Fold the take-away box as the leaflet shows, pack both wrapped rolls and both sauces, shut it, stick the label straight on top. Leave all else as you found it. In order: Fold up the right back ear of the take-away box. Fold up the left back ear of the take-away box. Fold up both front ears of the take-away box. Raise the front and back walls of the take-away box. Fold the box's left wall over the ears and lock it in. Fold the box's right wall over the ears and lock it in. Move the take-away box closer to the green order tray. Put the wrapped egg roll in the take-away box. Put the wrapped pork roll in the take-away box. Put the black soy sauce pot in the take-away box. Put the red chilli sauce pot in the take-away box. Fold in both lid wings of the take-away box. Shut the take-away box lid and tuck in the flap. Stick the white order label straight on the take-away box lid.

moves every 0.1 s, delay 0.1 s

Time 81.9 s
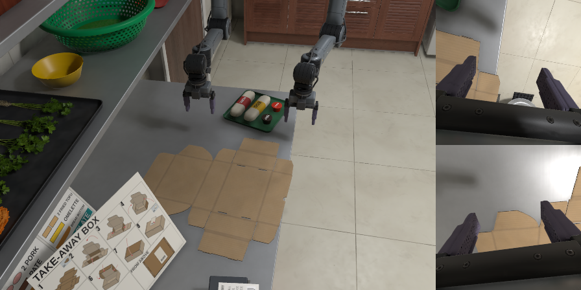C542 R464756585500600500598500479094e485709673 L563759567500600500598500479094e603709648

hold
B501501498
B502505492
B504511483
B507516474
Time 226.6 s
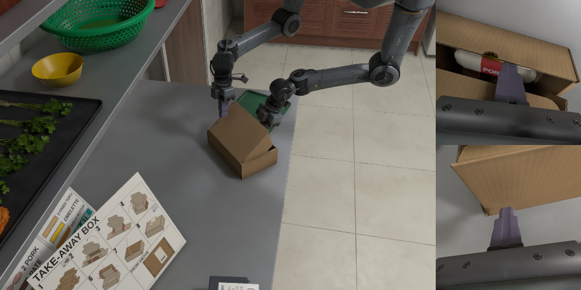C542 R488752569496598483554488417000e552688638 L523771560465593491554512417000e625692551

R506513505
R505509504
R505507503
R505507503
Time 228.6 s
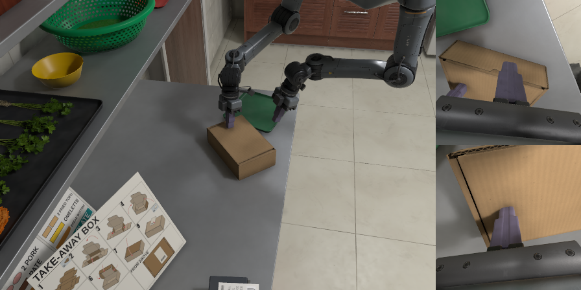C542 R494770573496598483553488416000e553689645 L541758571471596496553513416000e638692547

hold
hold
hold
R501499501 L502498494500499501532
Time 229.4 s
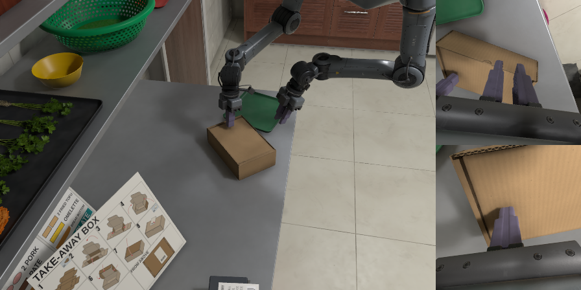C542 R494765574496598483553488416000e554689645 L544755560464593495559518421032e648690546

R500478500 L513491453501489512500
R498479503500501501500 L514492451501487513500
R495482508500501503500 L514492452501487514500
R492486513499500504500 L513491452501487514500e530486494
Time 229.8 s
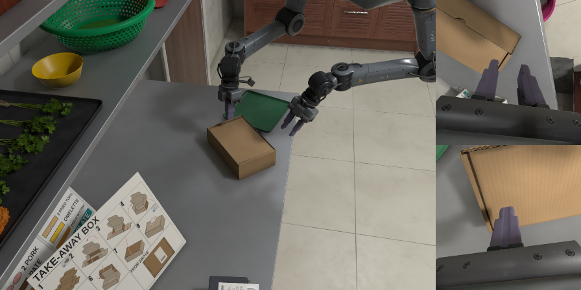C542 R493756575493598483553489416000e558690645 L549751539448585489567532433032e665684546

R490487516499500505500 L513491451501487514500
R489488517499500506500 L513491451501487514500
R489489517499501506500 L515491451501486514500
R489489518498501506500e500500520 L514491450501486515500
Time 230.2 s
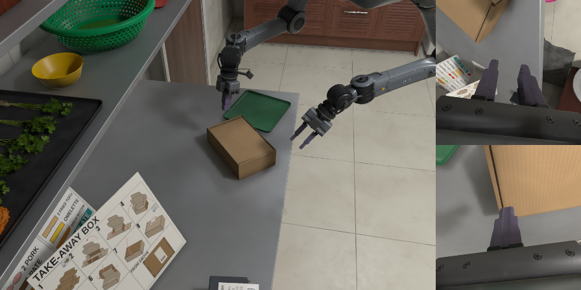C542 R489751583485597482553492416000e560691652 L554747517435572478571549449032e675679543

R489489517498501506500 L514491451501486515500
R488489518499501506500 L515491451501486514500
R489489518499500506500 L515490450501486514500
R489488517498500506500 L515490450501486514500
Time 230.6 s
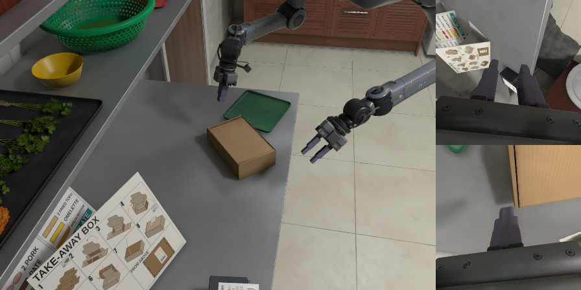C542 R484745591476595480553496415000e561691661 L560742494426558465567566466032e680676541

R489489517499501506500 L515491451501486514500e501499498
R489489518499501506500 L515491451500486515500e498501498
R489488518498500506500 L516490450500486515500
R489489518498500506500 L516490451501486514500
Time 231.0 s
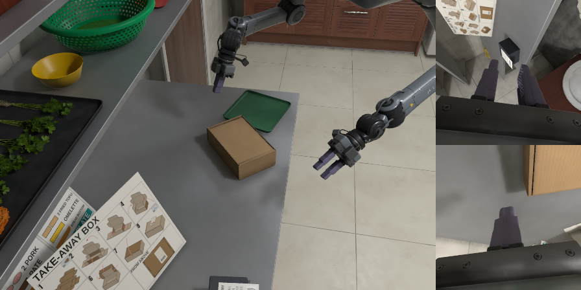C542 R480740599467592478553499415000e562689670 L566738472424541450556580480032e679676540

R489489517499501506500 L516491451501487513500
R489488517499501506500 L516491451501487513500
R489488517499501507500 L518491451501487513500
R489488518499500507500 L517491451501487513500
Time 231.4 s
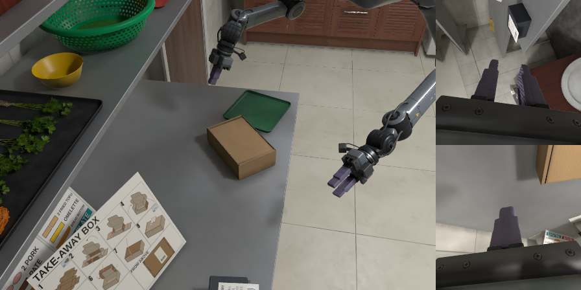C542 R475735607458588477551503414000e562687679 L573734450428528436542591493032e674680539

R489488518498500506500 L517491451501487513500e484510490
R489489517498501505500 L516491453501488512500
R491490515499501505500 L516492457501490510500
R493492511499500504500 L512494468501492507500
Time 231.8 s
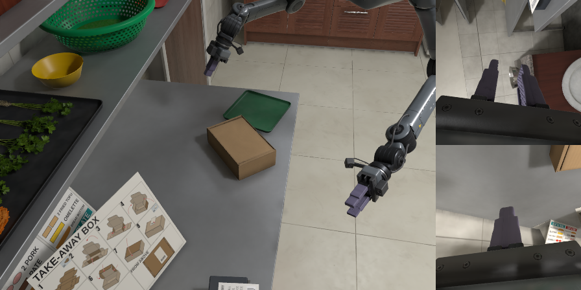C542 R471730614450583476550505414000e564684687 L579730429436517425525597501032e666684534

R495495508499500503500 L508496480500495505500
R497498504 L504499490
L501500497500499500500
R500500500
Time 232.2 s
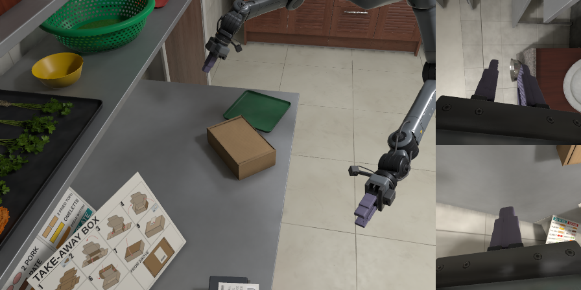C542 R470729617448582475550506414000e564683689 L581729423439514422520598502032e664685533

hold
hold
hold
B504502497
B514507490
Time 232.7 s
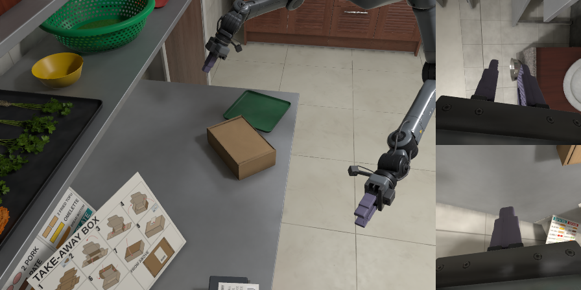C542 R470729617448582475550506414000e564683689 L581729423440514422521598502032e663685532

B527513480
B539519472
B547523466
B549524464
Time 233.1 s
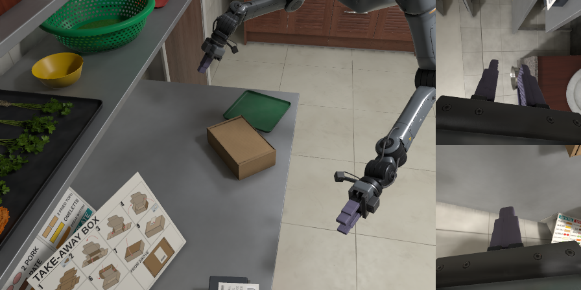C542 R462729615446582479544506411000e560683679 L560729414434514426521598501032e646685515

B546522466
B539518472
B527513480
R501500501 B513506490
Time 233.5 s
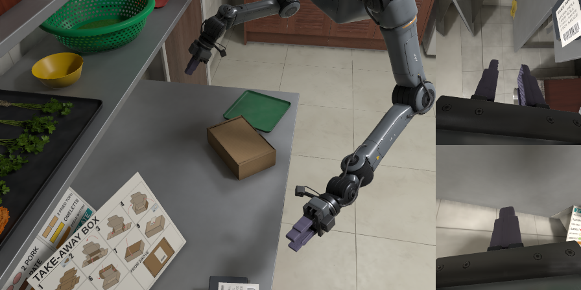C542 R450729613445582484535506407000e555683668 L527729403428514433521598499032e626685497

hold
hold
hold
hold
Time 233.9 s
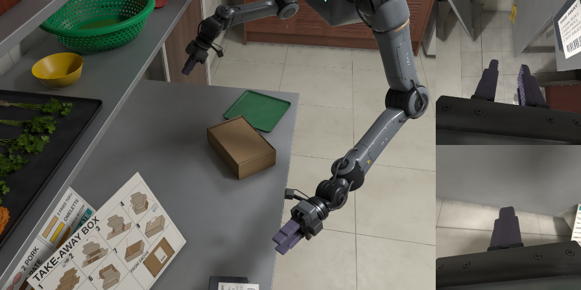C542 R449729614445582485534506406000e554683668 L525729403427515433521598499032e625685497

hold
hold
R500501500 L500501500
R500506500e500506500 L500506500e500506500
R500514500e500515500 L500514500e500515500
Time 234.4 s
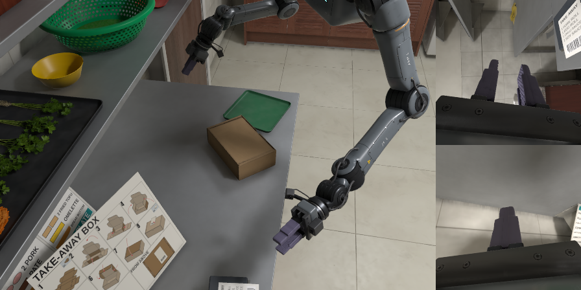C542 R449729613444582485535506406000e554684668 L525729403427514433521598498032e625686497

R500521500e500520500 L500522500e500521500
R500525500e500521501 L500525500e498522500
R500525500e500520501 L500525500e498521500
R500522500e500520500 L500522500e500520500
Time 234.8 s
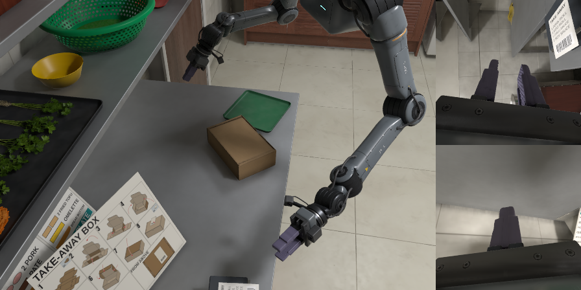C542 R449739613445582485535506406000e554693669 L525740403427514433521598499032e624695497

R500519500e500520500 L500518500e501520500
R500514500e500521499 L500513500e503519501
Re500513498 L500506500e503511501
hold
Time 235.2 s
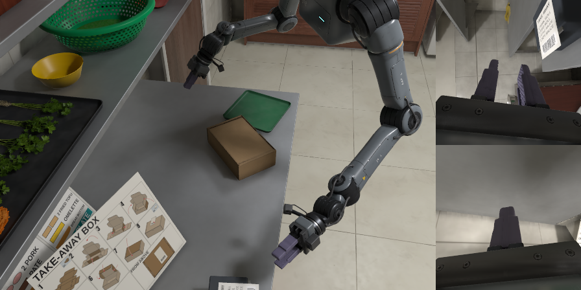C542 R449747614445582485534506406000e554701668 L525747403427514433521598498032e625703497

L500500500
hold
hold
L499508499
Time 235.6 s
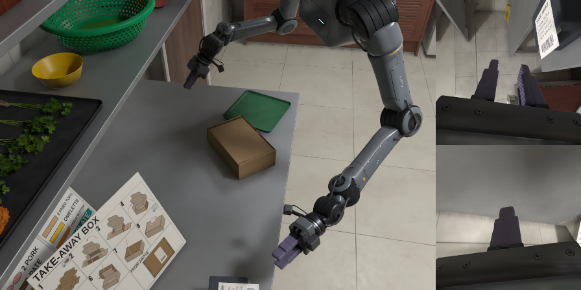C542 R449746613445582485534506406000e554701668 L525747403427514433521598498032e625703497

L497517498
L495528497
L494537496500499500500
L491538493
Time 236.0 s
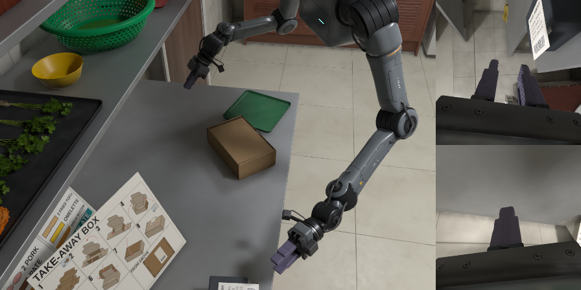C542 R449746613445582485534506406000e554701668 L524756402427514433521598498032e617705495

L487533490
L485523485
L484514483
L485508484
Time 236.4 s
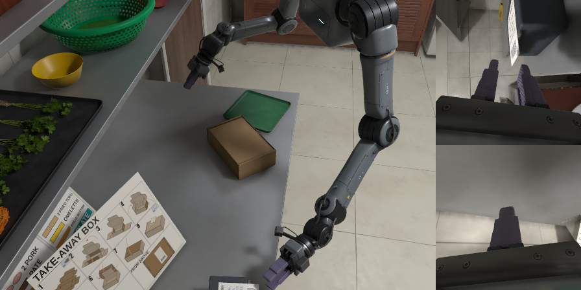C542 R449746613445582485534506406000e554701668 L518769397427514433520598498032e603707488

L486505487
L490503490
L494501493
hold
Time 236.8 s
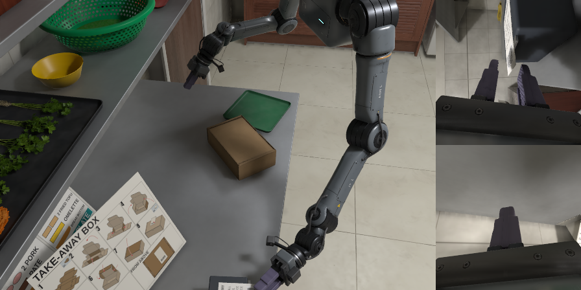C542 R449746613445582485535506406000e554701668 L512771392427514433520598498032e596706483

hold
L500501500501500500468
hold
hold
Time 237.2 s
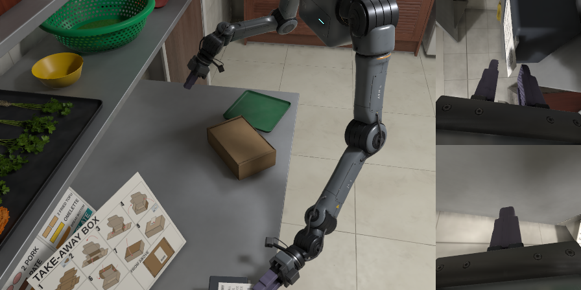C542 R449746613445582485534506406000e554701668 L512771392427515433521598499032e596706483

hold
hold
hold
hold
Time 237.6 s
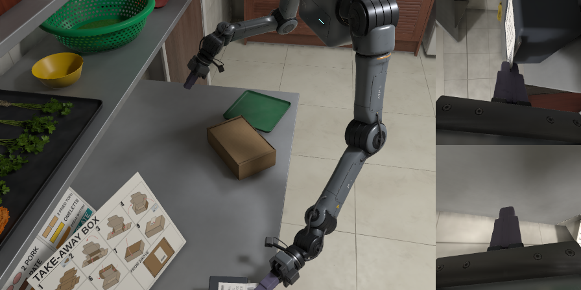C542 R449746613445582485534506406000e554701668 L511770391427514433520598499000e596706483

hold
L504502500
L508500500
L515495500
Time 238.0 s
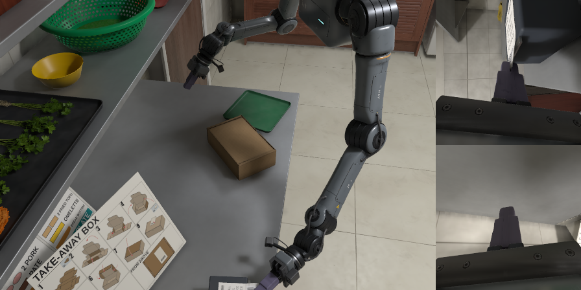C542 R448746613444582485534506406000e554701668 L512770391427514433520598499000e597706484

L520488501
L518475501
L516465500e538496510
L514461502500498499500e536494511
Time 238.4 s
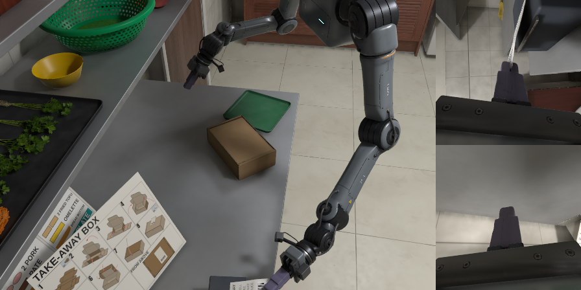C542 R449746614445582485535506406000e554701668 L520760391428515433521598500000e611705487

L508462505500496497500
L495470513501493494500
L483479520502489491500
L474486527503486488500
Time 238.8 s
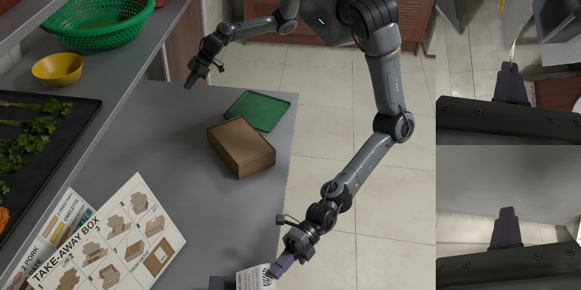C542 R449746613445582485535506406000e554701668 L520746397437523426530595504000e617705496

L469491530504484486500
L467493531504482486500
L467493531504482486500
L468492531504484486500
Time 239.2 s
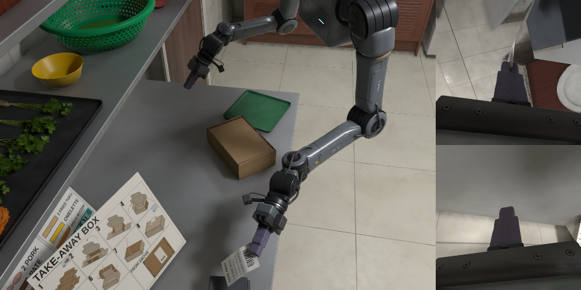C542 R449746614445582485534506406000e554701668 L507743411464538415546587519000e596710509

L471493529503485487500
L479495522502488489500e447494508
L486496515502492493500e465494503
L494498506501496496500
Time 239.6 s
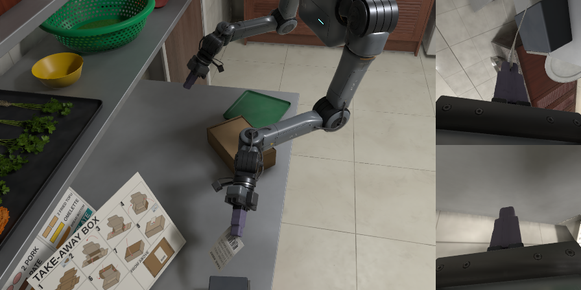C542 R449746614444582485534506406000e554701668 L497740421486545412555578531000e574708515

L498499502
hold
hold
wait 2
L500501499
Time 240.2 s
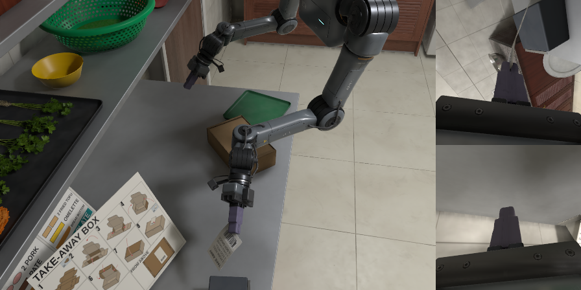C542 R449746613445582485534506406000e554701668 L497740422487545412556577531000e572708515

hold
L500501500
hold
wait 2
B499498500
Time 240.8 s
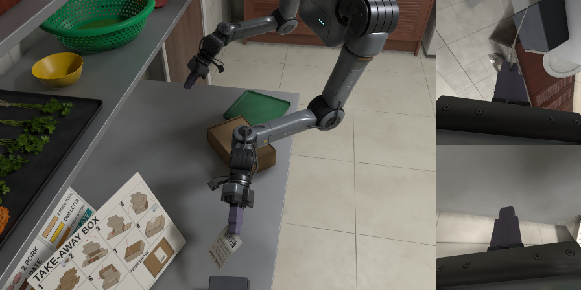C542 R449746613445582485534506406000e554701668 L497740422487545412556577531000e572708515

B497493500
B495486500
B493479500
B490472500
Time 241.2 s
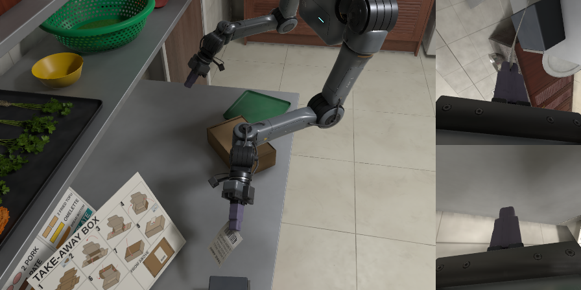C542 R449746619445582485534506406000e555701674 L497740427487545412556577531000e573708521

R500500501 B488466501
B486460501
L500500501 B484454500
B482449500
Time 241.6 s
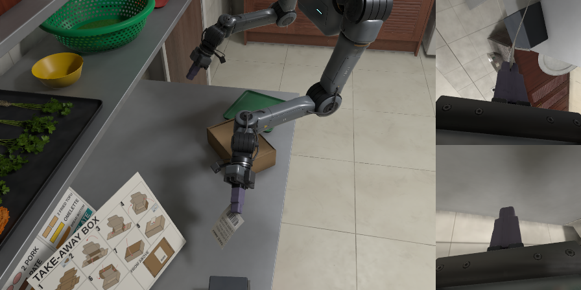C542 R451746637445582485535506406000e556701692 L499740446487545412556577531000e574708539

B480445500
B479442501
B478439501
B477436500
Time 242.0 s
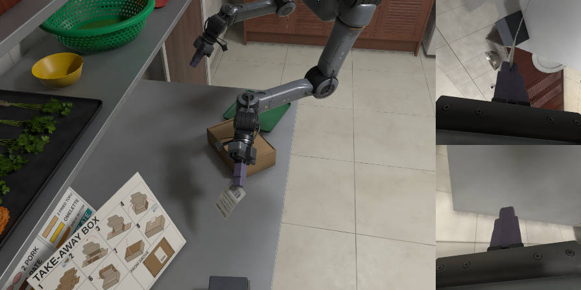C542 R453746664445582485535506406000e558701720 L502740473488545412556577532000e577708566

B477435500
B477434501
B477434501
B477435500
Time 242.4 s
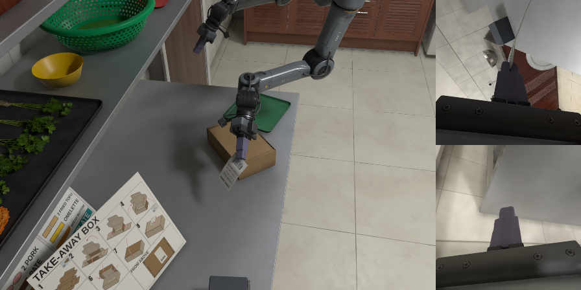C542 R455746695445582485535506406000e560701751 L504740504488545412555577532000e579708597

B477437500
B478439500
B479442501
B481446501
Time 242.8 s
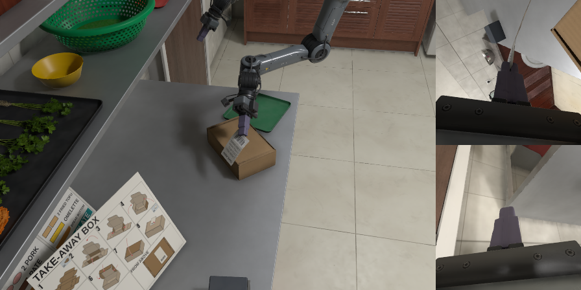C542 R458746724445582485535506407000e563701780 L507740533488545412555577532000e581708627

B483451500
B484456500
B486461500
B488467500
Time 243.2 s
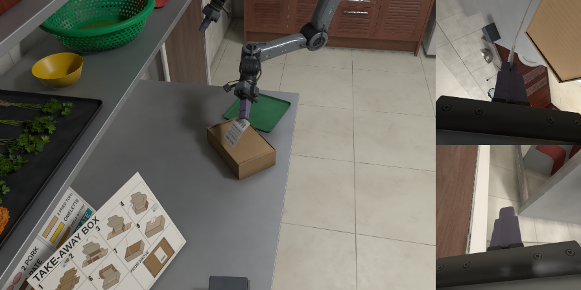C542 R459746746445582485535506407000e564701801 L508740554488545412555577532000e583708648

B491474500
B493480501
B496487501
B498494500
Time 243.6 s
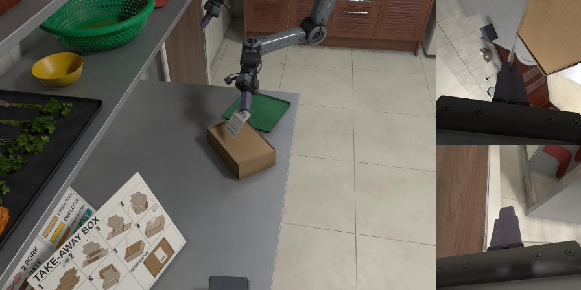C542 R460746756445582484535506407000e565701811 L509740564488545412555577532000e584708658

hold
hold
hold
hold
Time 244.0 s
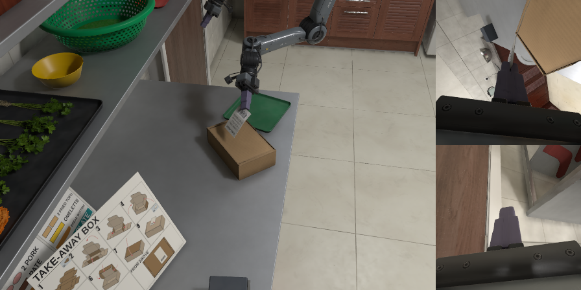C542 R460746755445582484535506407000e565701811 L509740564488545412555577532000e584708658

L499506500
L498513500
L497520500
L498525500500501500500
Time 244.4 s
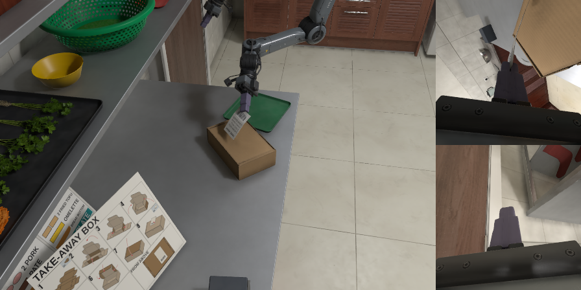C542 R460746756445582484535506407000e565701811 L508745564488545412555577532000e583708658

L500526500
L502523501
L502520502
L503519503
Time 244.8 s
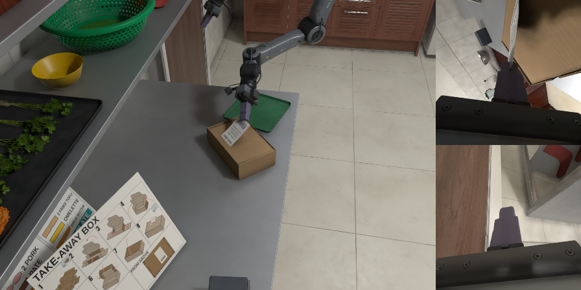C542 R460746756445582484535506407000e565701811 L509756565487545412556577531000e583708657

L504517503
L505515503
L505514503
L504512502
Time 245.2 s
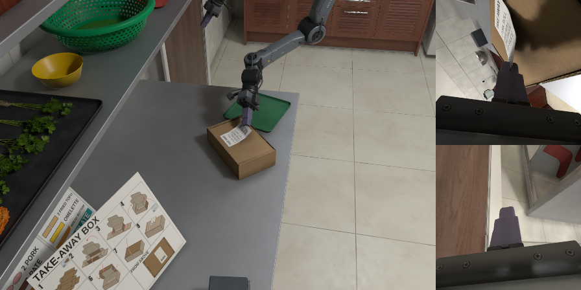C542 R460746756445582484535506407000e565701811 L511763566487545412556577531000e583708657

L503509502
L502505501500500500513
L502503501
hold
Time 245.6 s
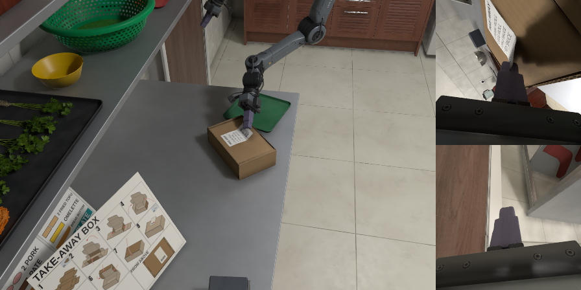C542 R460746756445582484535506407000e565701811 L511765566487545412555577531000e583708657

hold
hold
hold
L500499500
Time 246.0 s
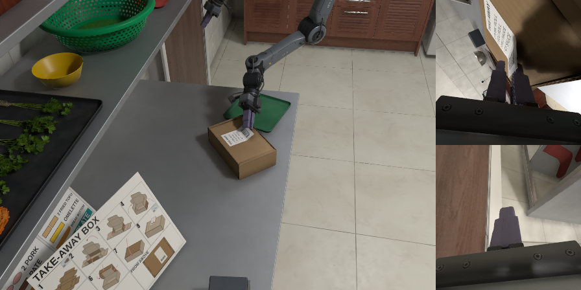C542 R460746756445582484535506407000e565701811 L512766566487545412556577531013e583708657

L503497502
L506495504
L510493507
L513491508e518503506
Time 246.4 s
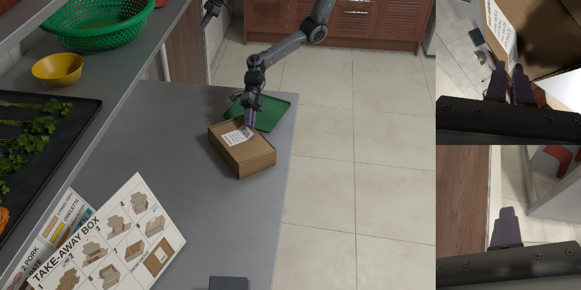C542 R460746756445582484535506407000e565701811 L514763568487545412556577531013e587708660

L512492507
L509494504
L503497502
L501499501
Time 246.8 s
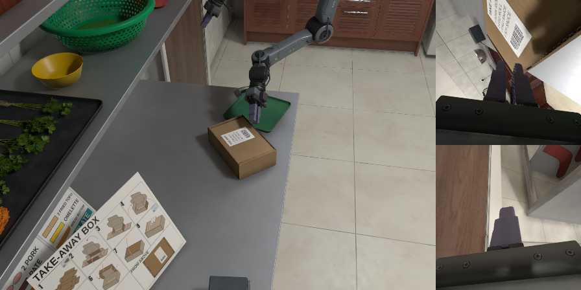C542 R460746756445582484535506407000e565701811 L518761570487545412556577531013e592709661

hold
hold
L499498499502499500487
L497497498505498501500
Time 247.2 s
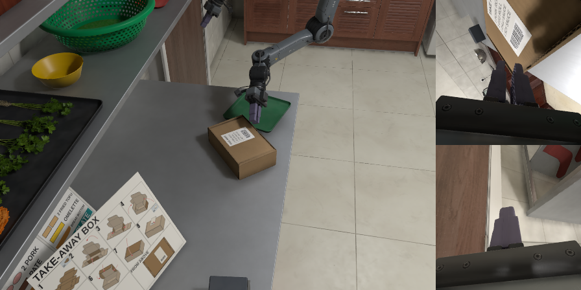C542 R460746756445582484535506407000e565701811 L518761570488546412556577533013e591709661

L494497496511496501500
L492501494518495501500
L489504492522493502500
L489506493523492502500
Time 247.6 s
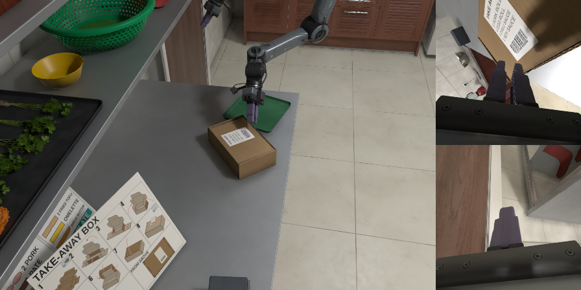C542 R460746756445582484535506407000e565701811 L515761567493566425551567554013e582707659

L490509496520493502500
L493512497515495502500
L497514498509498501500
L499515499504499500500
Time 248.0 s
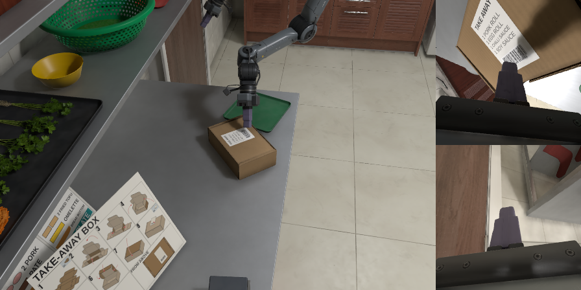C542 R460746756445582484535506407000e565701811 L511766566497582442545553572000e572704654

L500512500
L499506500
L498496498
L494488496
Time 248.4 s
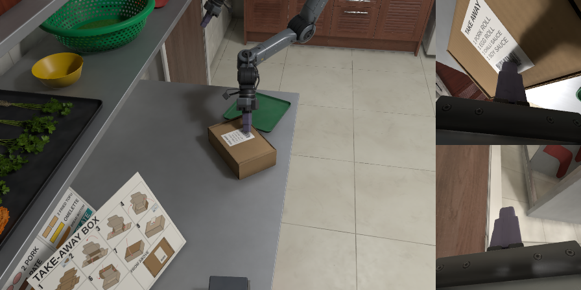C542 R460746756445582484535506407000e565701811 L511768566498582443545552573000e571704653

L483489490
L475497485
L480506488
L491513495
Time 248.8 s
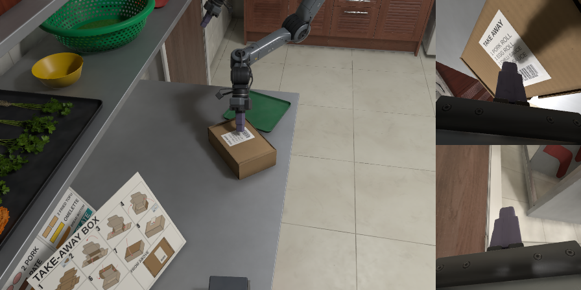C542 R459746755445582484535506407000e565701811 L502767561498582443545552573000e563700648

L499511500
L500503500
L498495499
L493488496e498499495
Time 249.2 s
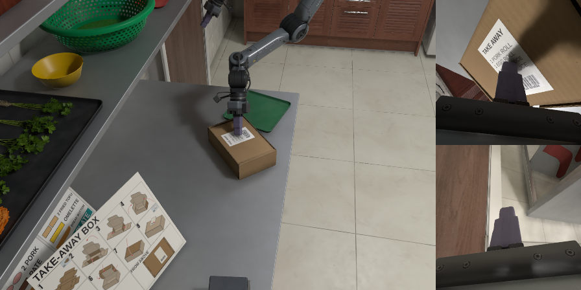C542 R460746756445582484535506407000e565701811 L502768561498582443545552573000e562699647

L482489490e488491486
L476497485
L481506488
L491512495
